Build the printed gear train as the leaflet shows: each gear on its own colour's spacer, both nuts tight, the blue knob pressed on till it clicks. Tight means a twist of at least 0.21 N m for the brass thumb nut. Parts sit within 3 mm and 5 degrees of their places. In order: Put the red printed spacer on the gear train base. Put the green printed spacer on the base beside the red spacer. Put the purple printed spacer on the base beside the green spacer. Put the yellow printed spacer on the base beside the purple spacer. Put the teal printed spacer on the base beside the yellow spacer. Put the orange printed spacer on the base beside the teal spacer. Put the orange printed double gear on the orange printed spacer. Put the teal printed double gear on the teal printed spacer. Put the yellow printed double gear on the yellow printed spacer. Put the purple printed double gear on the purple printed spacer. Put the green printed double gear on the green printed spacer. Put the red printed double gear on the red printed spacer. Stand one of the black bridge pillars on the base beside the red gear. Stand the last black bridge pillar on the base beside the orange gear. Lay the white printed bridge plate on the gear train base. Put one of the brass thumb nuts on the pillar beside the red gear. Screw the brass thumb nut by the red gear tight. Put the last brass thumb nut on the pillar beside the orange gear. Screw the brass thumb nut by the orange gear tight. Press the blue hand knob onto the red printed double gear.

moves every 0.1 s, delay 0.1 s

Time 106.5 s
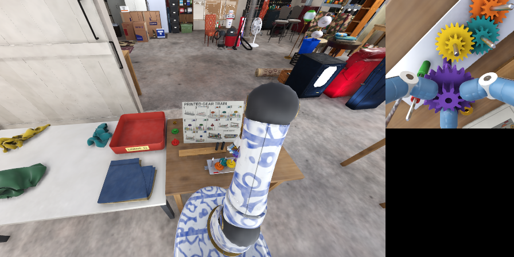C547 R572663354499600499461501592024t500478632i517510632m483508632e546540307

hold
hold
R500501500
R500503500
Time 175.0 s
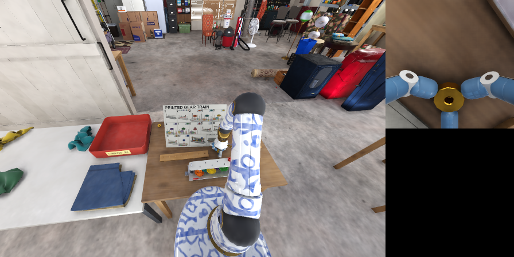C547 R552692375500600499409500458027t500478633i518510633m481511633e549561332

Rt500505498i494497496m507496496
Rt500504498
hold
hold
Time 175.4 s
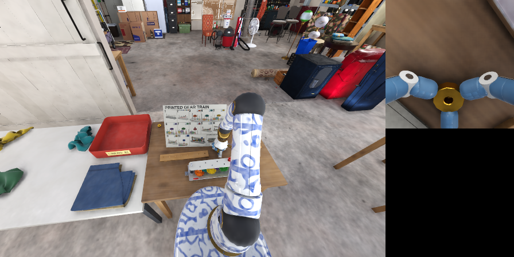C547 R552692375500600499409500458025t500478632i517510632m482510632e549561332

hold
R500495500500506500500
R500490500500512500500
R500486498500514500500
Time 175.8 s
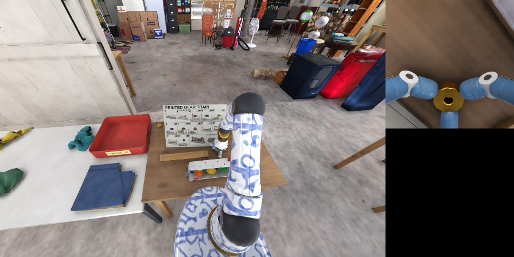C547 R551692375500600499408500461025t500478632i517510632m482510632e548561332

R500482496500514500500t500504498i494497497m507497496
R500476493500514500500t500505497i493496496m508496495
R500472490500514500500i492496495m509496495
R501468489500514500500t500505497
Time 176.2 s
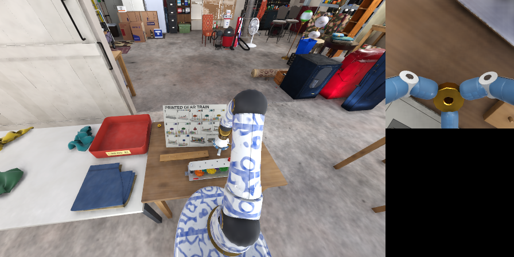C547 R551684373500600499402500481025t500478632i517510632m482510632e546555327

R502464487500514501500
R506461481500514501500
R512462474499513500500
R522470466499514500500
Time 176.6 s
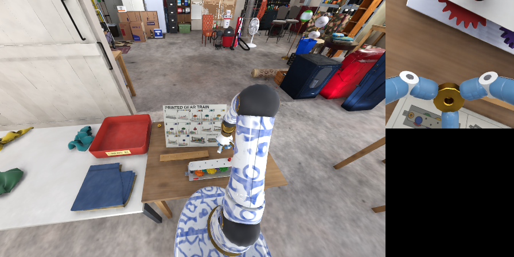C547 R553669367499600500400499502025t500479632i517509632m483510632e545545315

R531481462499514500500
R534491463499514500500
R531497468499514500500
R523500476499514500500
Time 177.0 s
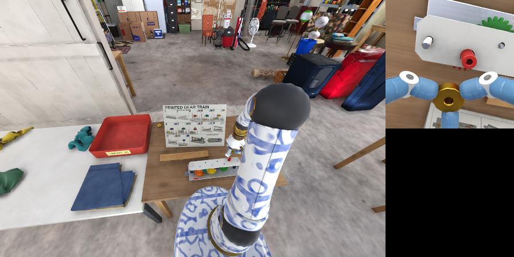C547 R564660353499600500403499523025t500479632i517509632m483510632e547537301

R515500484499513500500
R508500492499508499500t500504498i493497497m507496496
Rt500503499i495498498m506497497
hold
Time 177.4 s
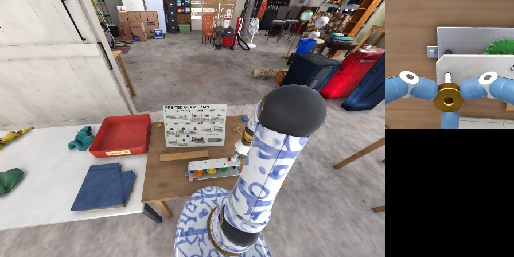C547 R571660345499600500408499539025t500479632i517510632m483510632e549536297

Ri494498497
hold
R500502501499500501500
R500505501498500501500
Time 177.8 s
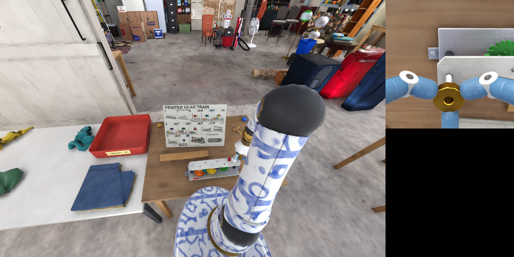C547 R571660345500600499408500539025t500478632i517510632m483511632e549536297

R500506501
R500505500499500500500
R500505500
R500505500
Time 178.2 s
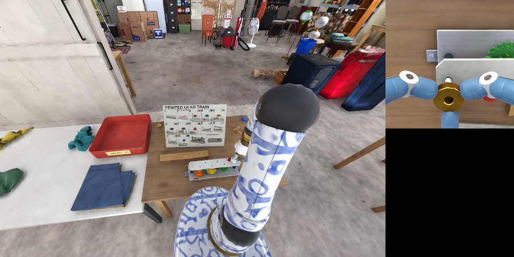C547 R571663345499600497408500539025t500478632i517510632m483511632e549537301

R500504500
R500502500
R500501500
hold
